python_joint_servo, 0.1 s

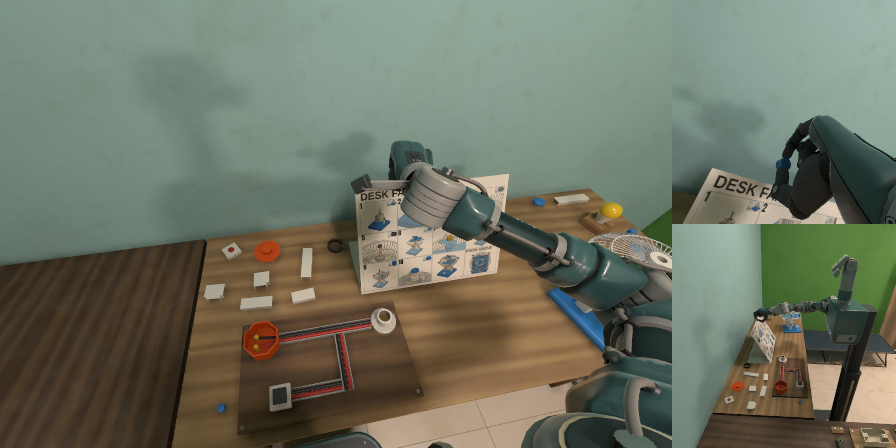R joints 43 60 -45 127 10 -75 73, 578 -231 343, 53 -6 -85, 82 -24 53, 4, tips 18 33 106, 19 60 107, 6 45 62, -10 43 56, -22 41 51. Torso joints 804. Base. Camera 130 -19 723, 65 -12 -75, -19 -98 0
arm.servo_j([0.752, 1.052, -0.792, 2.217, 0.179, -1.312, 1.274])
arm.gripper.move(0.004)
arm.move_thumb(0.018, 0.033, 0.106)
arm.move_index(0.019, 0.060, 0.107)
arm.move_middle(0.006, 0.045, 0.062)
arm.move_ring(-0.010, 0.043, 0.056)
arm.move_little(-0.022, 0.041, 0.051)
torso.move(0.804)
base.move(0.000, 0.000, 0.000)

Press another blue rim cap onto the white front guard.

arm.servo_j([0.751, 1.053, -0.792, 2.217, 0.180, -1.311, 1.274])
arm.gripper.move(0.000)
arm.move_thumb(0.018, 0.041, 0.103)
arm.move_index(0.020, 0.052, 0.103)
arm.move_middle(0.006, 0.045, 0.063)
arm.move_little(-0.021, 0.041, 0.051)
base.move(0.000, -0.001, -0.002)
